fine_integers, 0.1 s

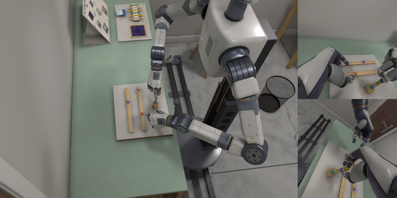R 338 -4 186, 1 -2 -100, 20 98 -1, 14, tips 15 32 124, 23 60 125, 6 62 125, -10 41 59, -22 40 54. L 381 132 192, 7 -74 -67, -100 -10 0, 20, tips 15 -22 124, 15 -71 126, 6 -43 74, -10 -41 66, -21 -39 59. Base. Camera 541 828 1388, -10 -55 -83, -99 14 3
33813,-361,18578,3187,31135,-219,1391,1520,3228,12433,2328,6020,12492,555,6217,12540,-976,4130,5926,-2201,4035,5387,38069,13182,19165,18221,-16542,8068,1993,1521,-2216,12399,1499,-7116,12551,584,-4303,7382,-1006,-4074,6623,-2095,-3941,5935,0,0,0

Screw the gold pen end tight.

33882,-299,18682,-4258,31153,-117,1510,1528,3194,12432,2330,6083,12497,653,6220,12540,-982,3993,6456,-2086,3927,5753,38092,13243,19153,18214,-16537,8068,2000,1508,-2229,12399,1476,-7066,12547,570,-4320,7412,-1011,-4071,6575,-2064,-3945,5943,1,3,0
